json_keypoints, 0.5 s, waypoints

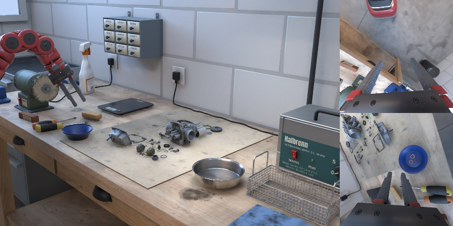R 578 -429 135, 13 -46 -88, -21 85 -47, 25. L 655 170 217, 0 0 -100, 0 100 0, 80. Camera -819 -814 526, 95 3 -30, 3 -100 0
{"right": {"points": [562.3, -374.1, 241.1, 582.7, -448.2, 146.2, 573.1, -409.5, 124.7]}, "left": {"points": [655.3, 169.5, 336.8, 655.1, 219.6, 216.8, 655.1, 119.6, 216.7]}}

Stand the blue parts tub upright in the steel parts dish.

{"right": {"points": [511.6, -294.2, 183.1, 531.6, -369.9, 89.3, 521.7, -331.5, 67.2]}, "left": {"points": [654.7, 169.9, 336.9, 654.5, 220.0, 217.0, 654.5, 120.0, 216.9]}}
